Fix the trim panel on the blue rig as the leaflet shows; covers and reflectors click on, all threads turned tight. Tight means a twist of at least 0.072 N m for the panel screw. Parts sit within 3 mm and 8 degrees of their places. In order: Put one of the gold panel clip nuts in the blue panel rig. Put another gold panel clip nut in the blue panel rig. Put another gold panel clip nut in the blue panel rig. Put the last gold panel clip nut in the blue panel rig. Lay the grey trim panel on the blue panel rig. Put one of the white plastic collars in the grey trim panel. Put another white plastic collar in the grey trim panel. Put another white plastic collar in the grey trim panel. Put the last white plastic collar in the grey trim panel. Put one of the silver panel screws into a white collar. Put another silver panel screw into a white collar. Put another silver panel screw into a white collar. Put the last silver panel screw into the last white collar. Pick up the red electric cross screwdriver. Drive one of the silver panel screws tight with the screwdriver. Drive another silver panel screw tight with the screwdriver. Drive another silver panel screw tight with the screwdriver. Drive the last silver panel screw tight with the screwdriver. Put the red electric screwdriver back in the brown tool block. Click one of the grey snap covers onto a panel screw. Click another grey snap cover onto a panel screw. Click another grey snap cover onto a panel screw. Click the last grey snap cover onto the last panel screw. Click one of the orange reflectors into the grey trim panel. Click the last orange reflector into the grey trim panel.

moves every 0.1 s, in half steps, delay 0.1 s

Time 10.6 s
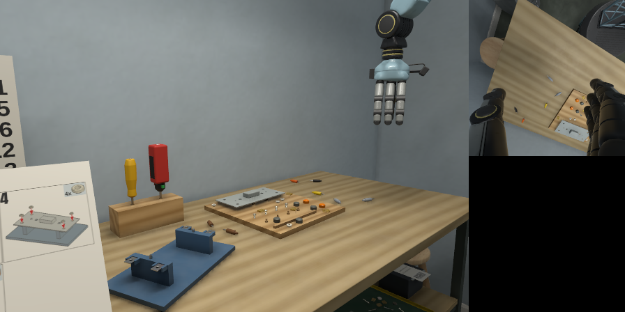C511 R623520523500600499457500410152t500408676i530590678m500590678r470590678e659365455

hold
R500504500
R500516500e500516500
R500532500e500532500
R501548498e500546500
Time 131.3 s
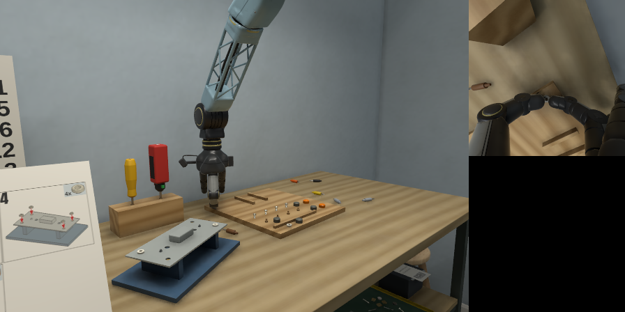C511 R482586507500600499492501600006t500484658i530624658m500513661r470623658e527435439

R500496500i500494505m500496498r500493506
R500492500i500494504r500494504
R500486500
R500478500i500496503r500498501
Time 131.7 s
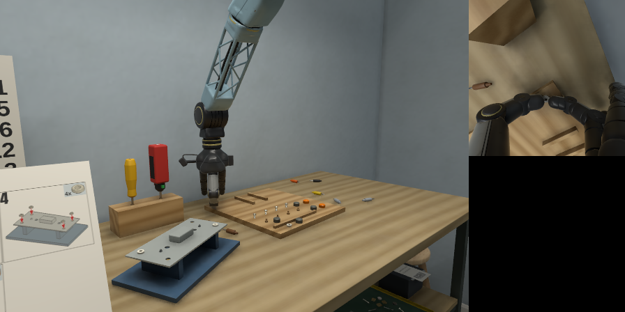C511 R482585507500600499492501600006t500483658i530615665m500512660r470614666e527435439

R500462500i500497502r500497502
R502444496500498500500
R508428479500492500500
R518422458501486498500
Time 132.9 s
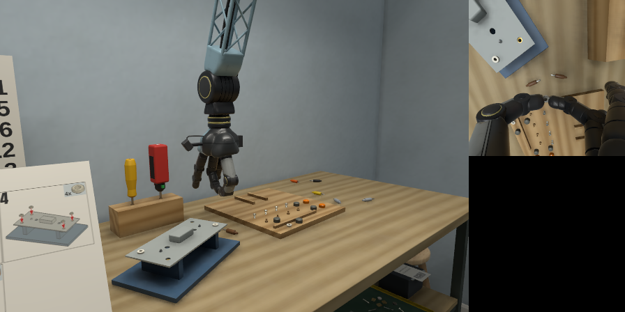C511 R489565465500600500452500588006t500483658i530611667m500512660r470611668e524393427

R465502379499462497500
R464500381498462499500
R466500382498464499500
R465500383498466499500
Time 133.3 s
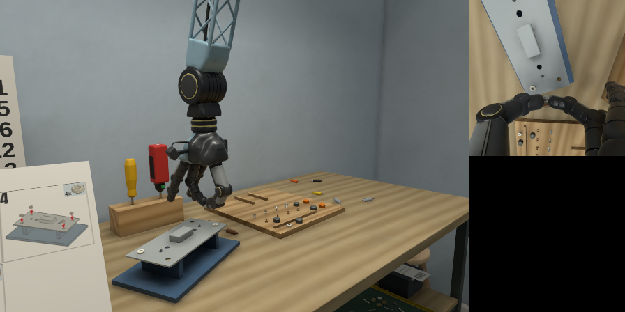C511 R482566440500600500430500572006t500483658i530611667m500512660r470611668e516389415

R462500380498468499500
R464500381498470499500
R467500389498474499500
R471502398500478500500
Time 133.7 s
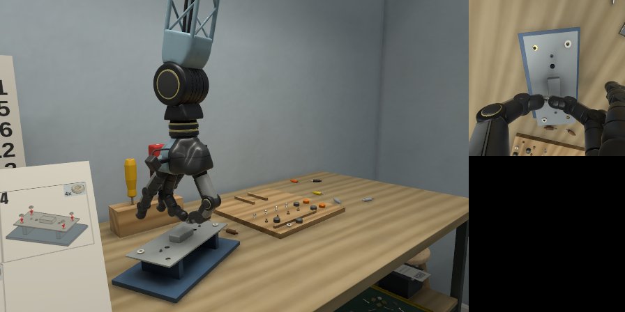C511 R474566416501600500416501554006t500483658i530611667m500512660r470611668e508387401

R474508415500482500500
R479516432500488500500
R488526461500492500500
R494528484
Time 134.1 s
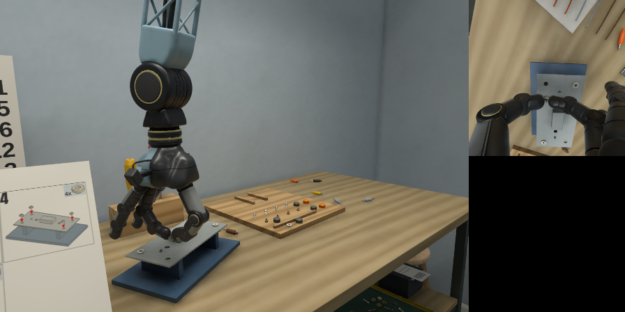C511 R469568399501600500410501544006t500483658i530611667m500512660r470611668e502388388

R499520497
hold
R502500501
hold
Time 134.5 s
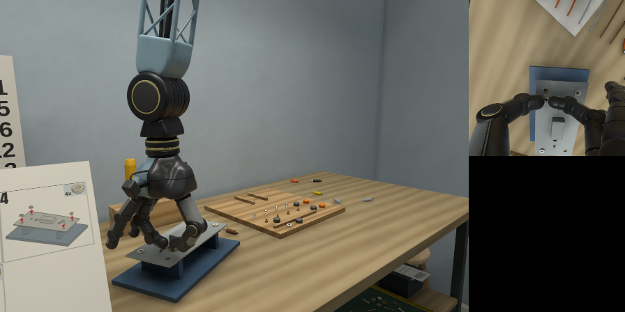C511 R469571398501600500410501543006t500483658i530611667m500512660r470611668e500391386

hold
hold
hold
R499502497496500500500
R498506495493500501500
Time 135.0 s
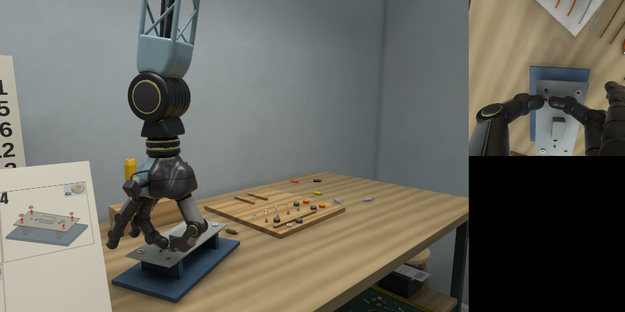C511 R469571398501600500410501543006t500483658i530611667m500512660r470611668e500391386

R496508494491500500500
R497508492491500500500
R498508495
R499508497497500501500
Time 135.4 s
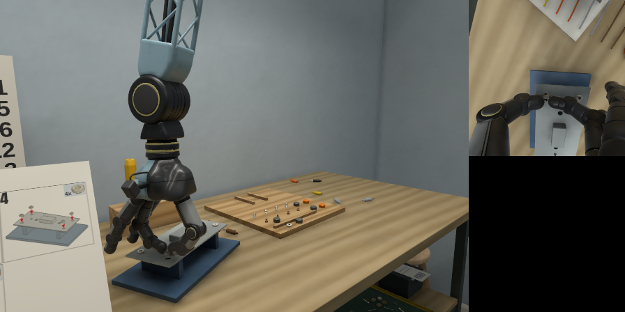C511 R468573396501600494410503543006t500483658i530611667m500512660r470611668e502393393

R500508500
R500508500
R500508500
R500506500
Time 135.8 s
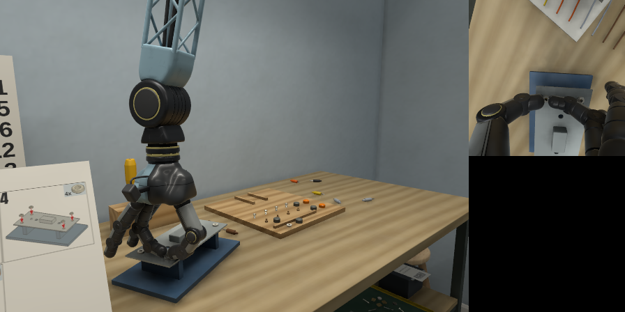C511 R468575396501600493410503543006t500483658i530611667m500512660r470611668e502395394

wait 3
Rt500502499m500498499
Rt500500501m500499500
Rt500499500m500501500
hold
Rt500498500m500502500
Rt500497500m500502500
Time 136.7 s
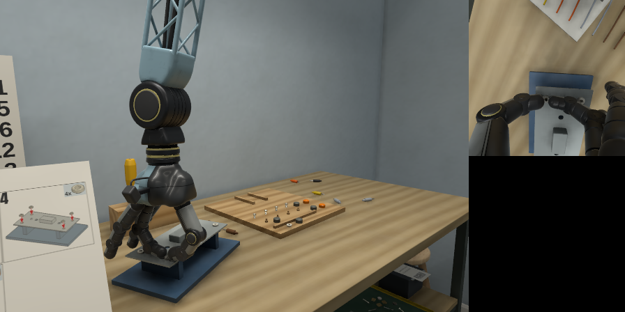C511 R468575396501600493410503543007t500483658i530611667m500513660r470611668e502396394

Rt500495500m500505500
Rt500495500m500505500
Rt500495500m500505500
Rm500503501
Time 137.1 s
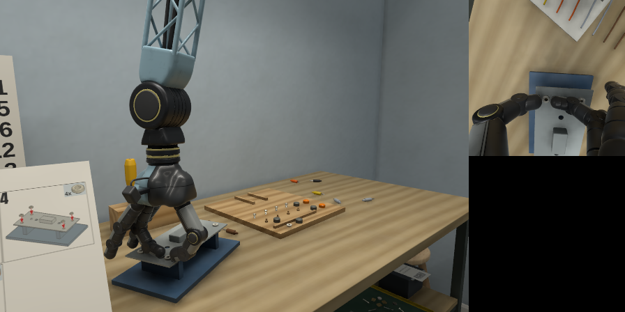C511 R468575396501600493410503543015t500479658i530611667m500517660r470611668e502396394

R500488500m500502501
R500468500t500501500
R507448508500502500500t500503500i500504497r500505497
R522436524500508500500i500509494m500499500r500509493
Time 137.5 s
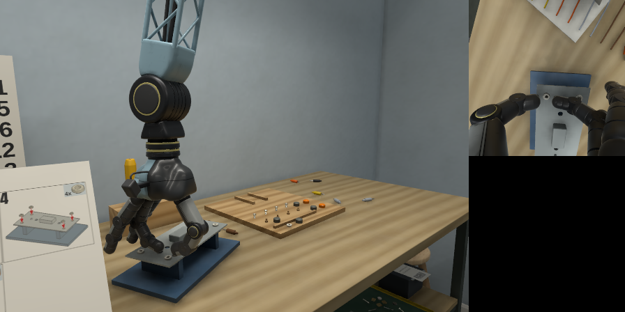C511 R468571396500600493410503543019t500477658i530611667m500519660r470611668e502393394

R546448547502520501500i500510492r500510492
R569472569502536501500i500508494r500508493
R586494581504550502500i500505496r500506496
R587504588504558502500
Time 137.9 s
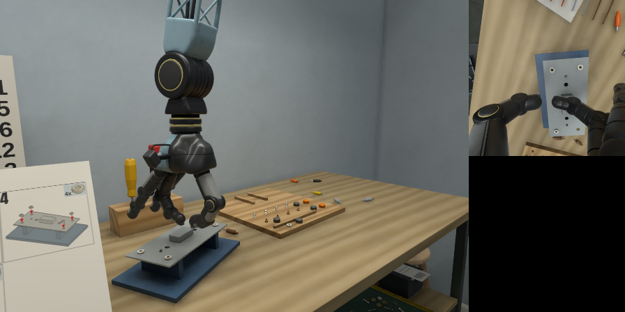C511 R479563407498600495419502559016t500479658i530623659m500518660r470622659e509382399

R587506586505564503500i500501499r500502499
R586506585506570501500
R586504583507574499500
R586504583507574499500i500502498
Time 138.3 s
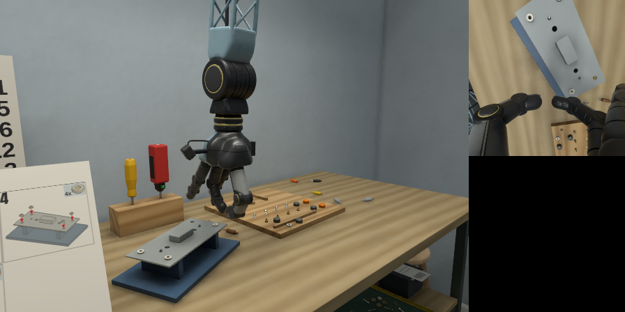C511 R497564425496600500456498590016t500479658i530623658m500518660r470625657e517381411

R586504585507574499500i500502498
R587504586505574498500
R586504585506572496500
R586504585506568496500i500503497
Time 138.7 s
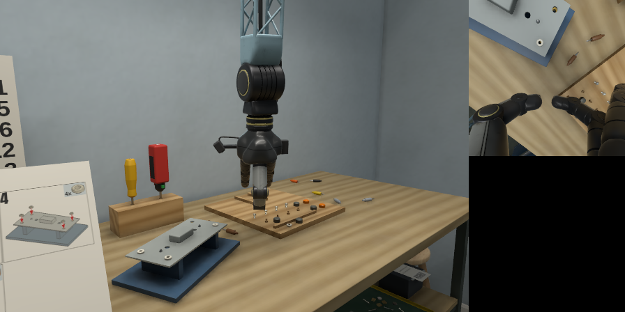C511 R515564443499600506509494599016t500479658i530623659m500518660r470625657e525381421

R579512580506560496500
R576526574504552495500
R557542556503540495500
R531558533504528497500
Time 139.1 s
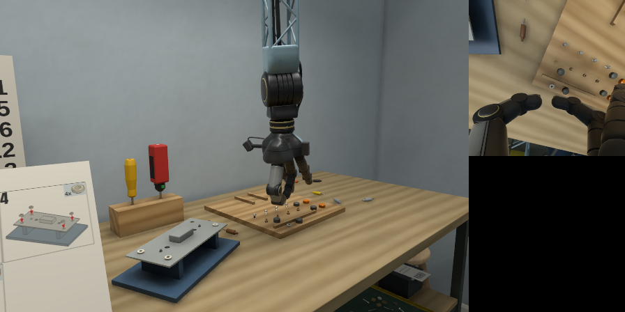C511 R532568459505600508549490587016t500479658i530623659m500518660r470625657e530385429

R514560513503516499500
R504550502
R500532500
hold
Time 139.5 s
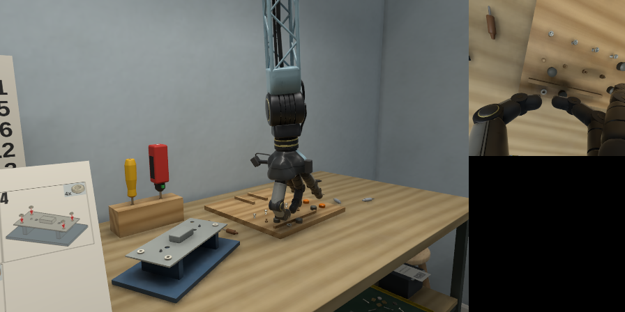C511 R535579462507599508557489581016t500479658i530622659m500518660r470624657e529396434

hold
R499498502
hold
hold
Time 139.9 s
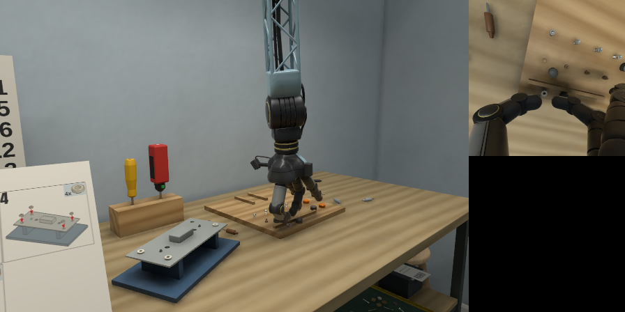C511 R535580462507599509557489581016t500479658i530622659m500518660r470624657e529398435

hold
R498506499
R498514499
R498520499
R500520500
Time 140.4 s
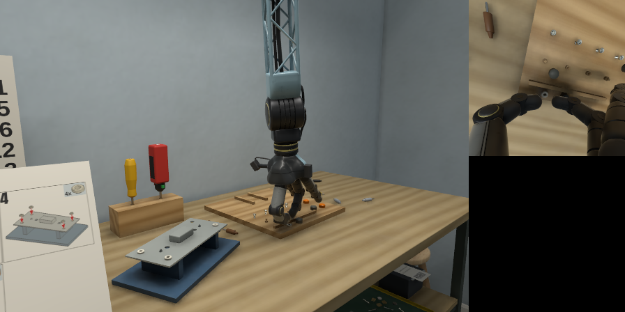C511 R534582461507599509557489581016t500479658i530622659m500518660r470624657e529399435

R501516498
R501510498
R500504500
hold
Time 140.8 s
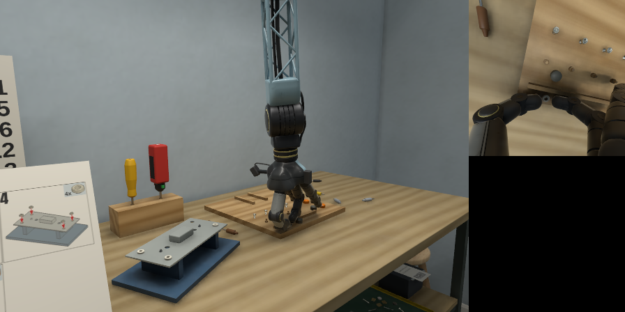C511 R534585461507599509557489581016t500479658i530622659m500518660r470624657e529402436

hold
R500500500t500502500i500502498m500498500
Rt500505500m500495500
Rm500495500
Rt500504500m500495500
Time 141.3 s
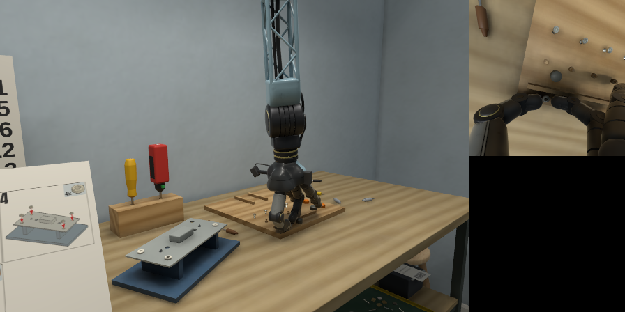C511 R534585461507599509557489581012t500481658i530622660m500516660r470624657e529402436

Rt500504500m500495500
Rt500501500m500498500
Rt500500499i500502498m500497498r500499501
Ri500499501r500496503
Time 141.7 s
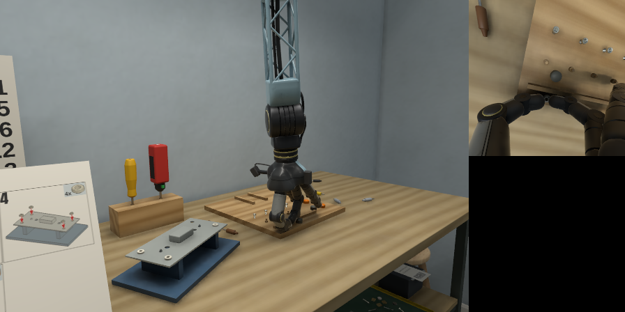C511 R534585461507599509557489581006t500484658i530621660m500513661r470624657e529402436

Rt500502498i500498502m500495497r500495505
R500496500t500503499i500498502m500496498r500495504
R500492500i500498502r500493505
R500486500
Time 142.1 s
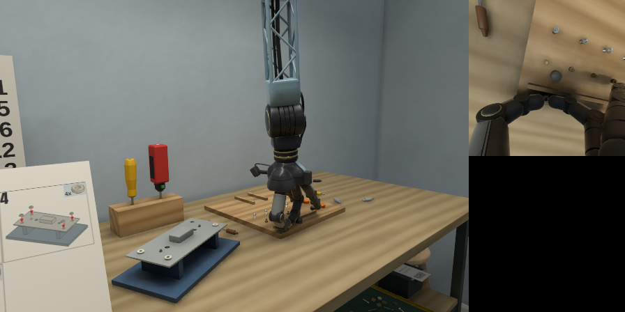C511 R534585461507599509557489581006t500483658i530619662m500512660r470620661e529402436

R500480500i500499501r500494504
R500464500
R498448499
R481430493500498500500i500499501r500498502
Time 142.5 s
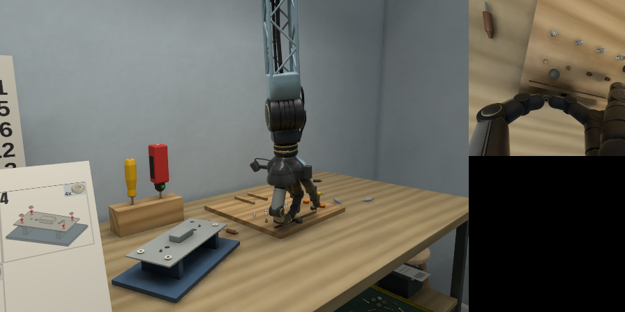C511 R534581461507599509557489581006t500483658i530618663m500512660r470612666e529398435

R459424485498496499500
R421442475501492498500
R397470466501492498500
R381490461498490499500
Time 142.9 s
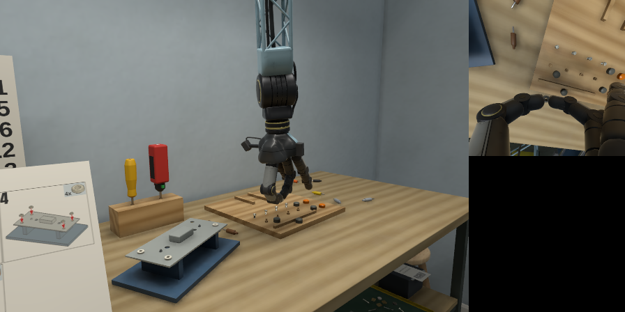C511 R526567459506599509555489583006t500483658i530617664m500512660r470611668e524386423

R381498461498490499500
R383500462501488498500
R383502462502490501500
R388502464502490501500
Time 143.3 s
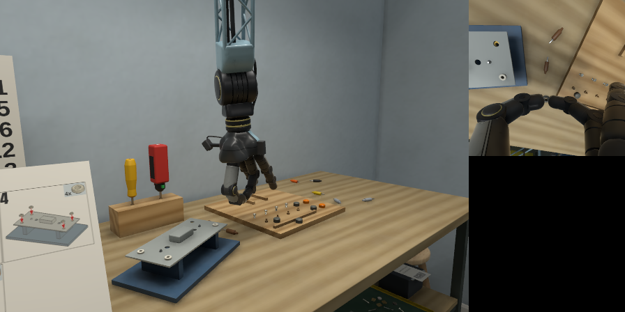C511 R502565451506599509549489587006t500483658i530617664m500512660r470611668e508389403

R399502470500492500500
R415508473500494500500
R431516478
R460526487500498500500
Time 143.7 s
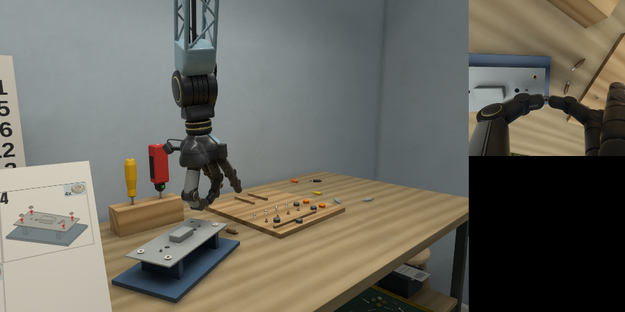C511 R481566445506599510544489589006t500483658i530617664m500512660r470611668e499396388

R482528496
R496520498501498503500
R500506500
hold
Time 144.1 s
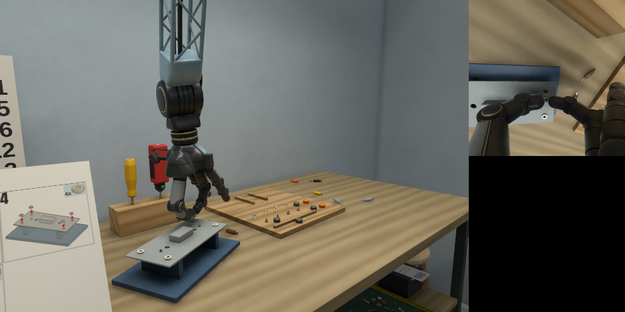C511 R475571443506599510543489590006t500483658i530617664m500512660r470611668e496402385

hold
hold
hold
hold
R497504501
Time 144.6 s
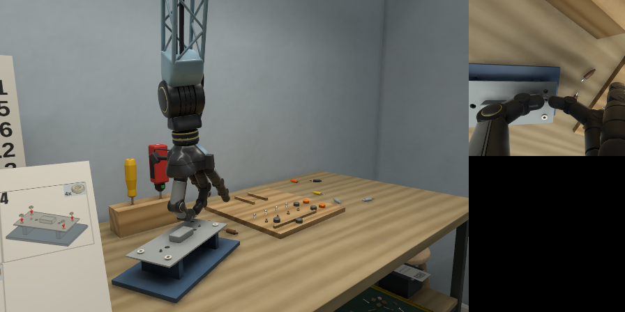C511 R475571443505599510542489590006t500483658i530617664m500512660r470611668e497401386

R496506503498500499500
R496508505
R495508506
R496508503
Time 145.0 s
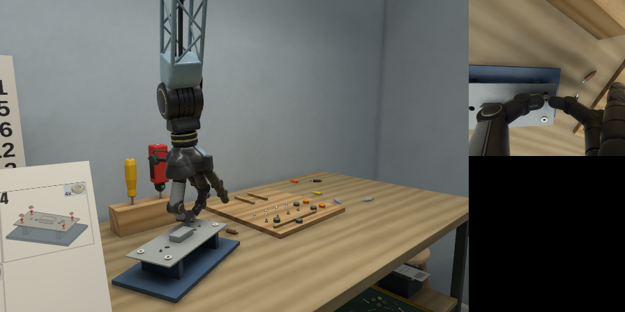C511 R474573444506599509542489590006t500483658i530617664m500512660r470611668e496403386

R497508501
R500508500t500503498m500497499r500500499
R500508500
R500508500
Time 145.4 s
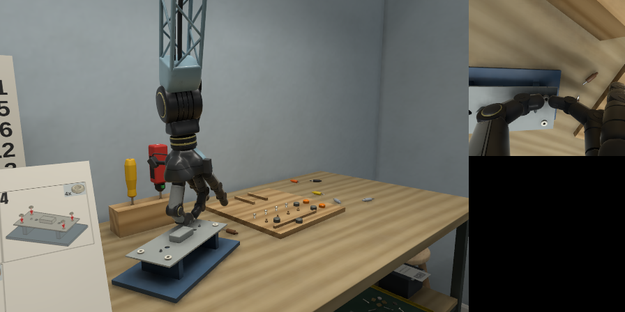C511 R474574444506599509542489590006t500484658i530617664m500513661r470610668e496405386

R500506500
hold
hold
hold
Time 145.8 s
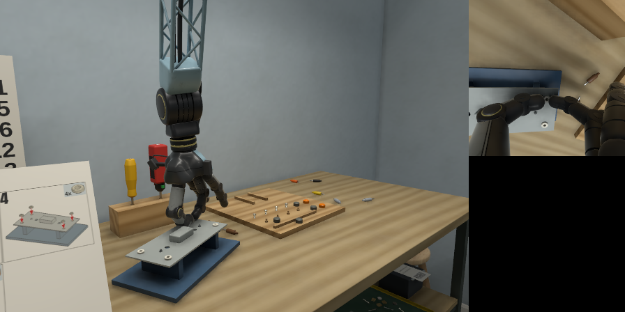C511 R474575444506599509542489590006t500484658i530617664m500513661r470610667e496406387

Rt500501499m500498499
Rt500500501m500499500
Rt500499500m500501500
hold
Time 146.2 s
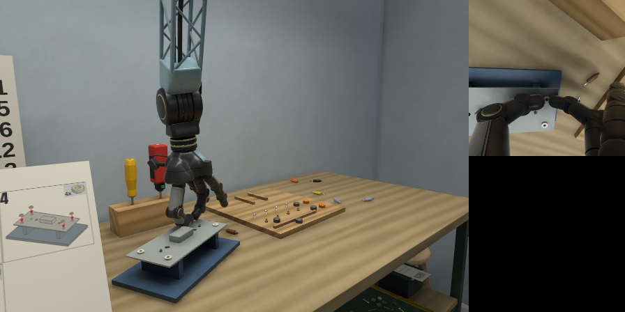C511 R474575444506599509542489590006t500484658i530617664m500513661r470610667e496406387

Rt500498500m500502500
Rt500497500m500502500
Rt500494501m500504500
Rt500494501
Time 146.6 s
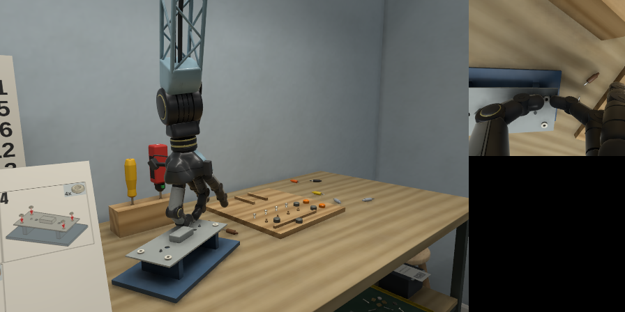C511 R474575444506599509542489590009t500483657i530617664m500515661r470610667e496406387

Rt500494501
hold
R500492500
R500472500
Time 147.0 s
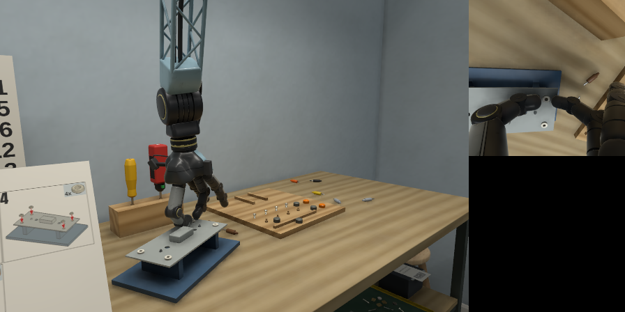C511 R474575444506599509542489590017t500478657i530617664m500518661r470610667e496406387

R506450505t500500501i500502499m500501500r500503498
R521436517t500503500i500505496m500501499r500508494
R542448538497500501500i500506495m500500499r500509494
R567474563495500502500r500508494
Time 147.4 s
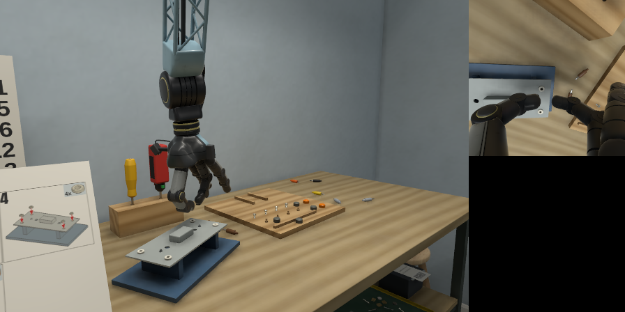C511 R476565446505599510542489590018t500478658i530619662m500519661r470615664e498398386

R585498578493500501500i500504496r500506495
R586506583492500503500r500505496
R586508579492502503500i500502498
R588508580494502504500
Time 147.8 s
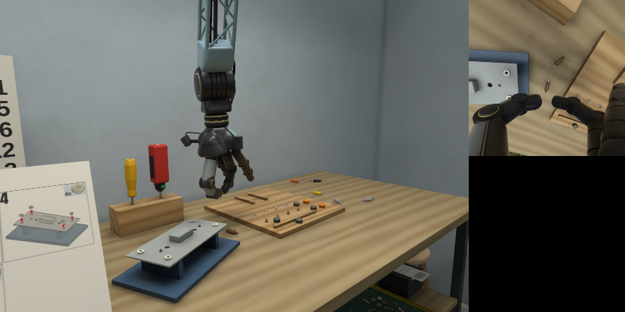C511 R493564462504600505542494590016t500479658i530621660m500518660r470624657e508392405

R585514576494500504500
R579524571494500504500i500505496
R559540553495500502500
R535552532i500502498
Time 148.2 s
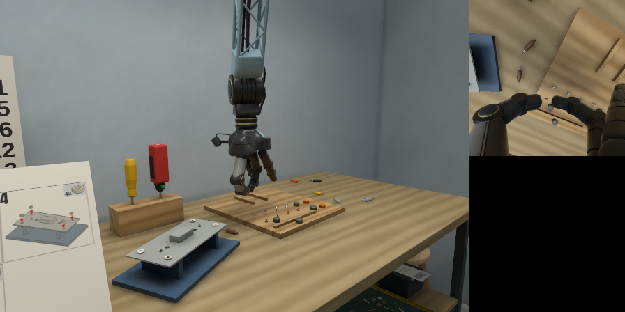C511 R510568477501600500543499590016t500479658i530623658m500518660r470625657e522394425

R515556511499500502500
R505548504
R502532501
hold
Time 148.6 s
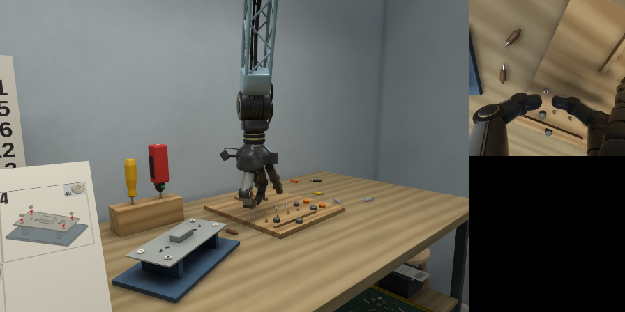C511 R513578479501600499543501590016t500479658i530624657m500518660r470625657e526403433

hold
hold
hold
hold
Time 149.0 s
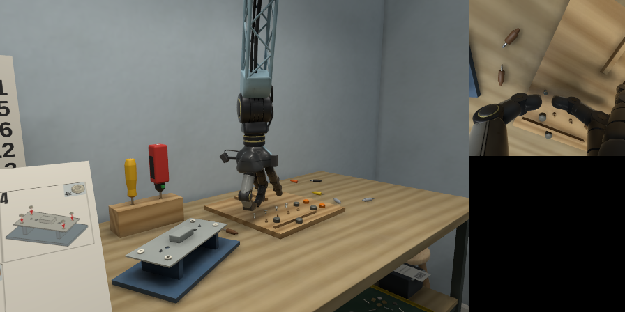C511 R513579479500600500543500590016t500479658i530624657m500518660r470625657e526405434

hold
R500506500
R500514500498500499500
R498520499
R498520499
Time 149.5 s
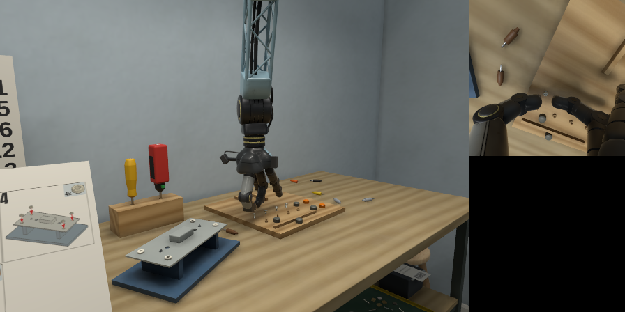C511 R513581479501600499543501590016t500479658i530624657m500518660r470625657e526406434

R500516500
R502510501
R500504500
hold
